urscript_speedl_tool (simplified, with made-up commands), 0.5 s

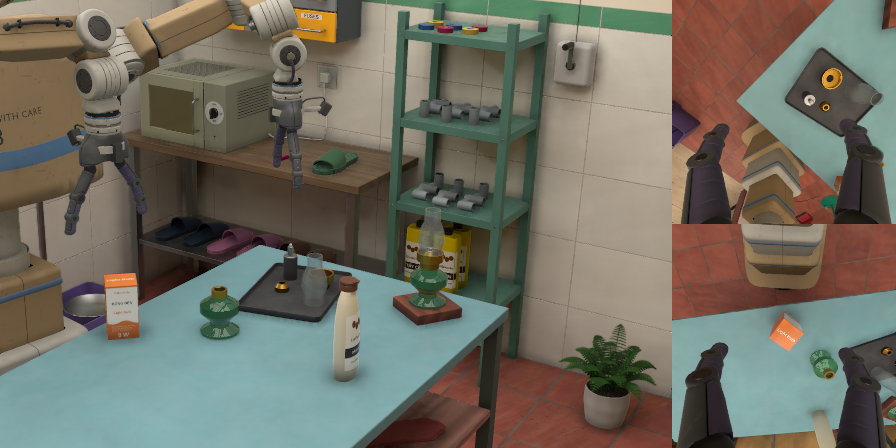R -368 593 1656, 0 100 0, 66 0 75, 126, tips 0 -74 146, 0 74 147. L -80 600 1964, 0 100 0, 32 0 -95, 126, tips 0 74 146, 0 -74 147. Base. Camera 1542, 1 34 94, 100 -3 0

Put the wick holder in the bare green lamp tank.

right: speedl(in_tool([0.000, 0.000, 0.000, 0.00, 0.00, 0.00]), a=5)
right: rq_move(0)
right: set_thumb([0.000, 0.000, 0.000])
right: set_index([0.000, 0.000, 0.000])
left: speedl(in_tool([-0.017, 0.105, 0.122, 0.00, 0.00, -0.26]), a=5)
left: rq_move(68)
left: set_thumb([0.000, -0.027, 0.001])
left: set_index([0.000, 0.031, 0.000])
set_base([0.000, 0.000, 0.000])
